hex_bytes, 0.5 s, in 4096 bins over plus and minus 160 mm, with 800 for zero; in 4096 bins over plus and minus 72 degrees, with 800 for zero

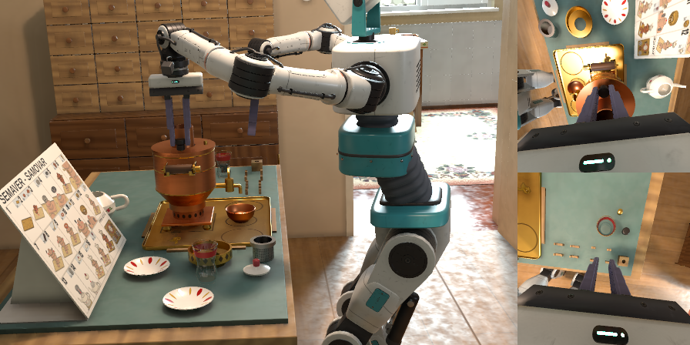R -44 510 2232, -14 99 0, 1 0 100, 24. L -215 419 1756, 0 100 0, -100 0 -6, 25. Base. Camera 675, -1 28 96, 100 4 0

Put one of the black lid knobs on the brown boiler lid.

800800800800800800CF48008047FF7FD806DD2DE5800800800
